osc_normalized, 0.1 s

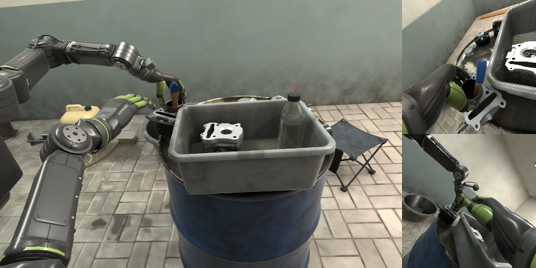R 345 233 210, 17 60 -79, 17 77 62, 14, tips 68 87 86, 29 112 119, 6 120 126, -19 113 120, -42 96 104. L 406 501 128, 15 -11 -98, -72 -70 -3, 54, tips 15 -11 124, 21 -80 125, 4 -80 125, -12 -74 122, -28 -76 109. Camera 571 -315 549, -8 83 -56, 100 5 -8

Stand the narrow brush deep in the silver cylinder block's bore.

[0.000, 0.000, 0.000, 0.000, 0.000, 0.000, 0.71, 0.000, 0.000, 0.000, 0.000, 0.000, 0.000, 0.000, 0.000, 0.000, 0.000, 0.000, 0.000, 0.000, 0.000, 0.000, 0.001, 0.001, 0.010, 0.000, 0.000, 0.000, 0.20, 0.000, 0.000, 0.000, 0.000, 0.000, 0.000, 0.000, 0.000, 0.000, 0.000, 0.000, 0.000, 0.000, 0.000, 0.000]
